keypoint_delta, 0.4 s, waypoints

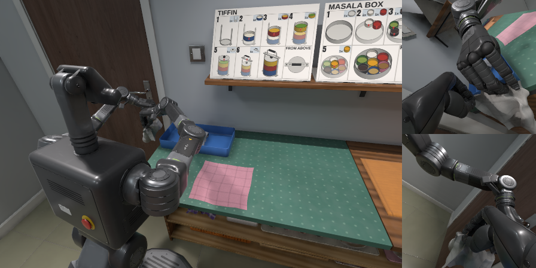R -359 595 1020, -36 92 15, -85 -39 36, 0, tips 16 33 124, 22 46 124, 4 46 125, -12 47 122, -28 49 110. L -319 595 1113, 30 95 9, -95 30 8, 0, tips 15 -36 123, 20 -45 124, 4 -44 124, -13 -47 122, -28 -49 109. Base. Camera 1509, -4 55 83, 100 7 0

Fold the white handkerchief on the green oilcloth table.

R550520500500500500500500500t500515495i497491496m501496498r500500500l500501500 L567518502486503498486505494t502488496i499509496m500503498r500500500l500499500 B500500500
